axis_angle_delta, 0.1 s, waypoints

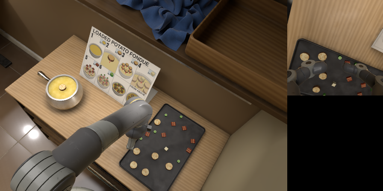R 542 128 915, 3 4 -100, 79 62 5, 32, tips 0 -29 158, 30 125 157, 0 26 160, -30 125 157. Base. Camera 285 -141 1923, 36 35 -87, 79 -61 8

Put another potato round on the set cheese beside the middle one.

position: 2.7 -8.4 -2.0; rotation: -0.05 -0.11 -0.99 3.3; gripper: 3.2; thumb: 0.0 0.0 0.0; index: 0.0 0.0 0.0; middle: 0.0 0.0 0.0; ring: 0.0 -0.1 0.0
base: 0.1 0.0 0.0
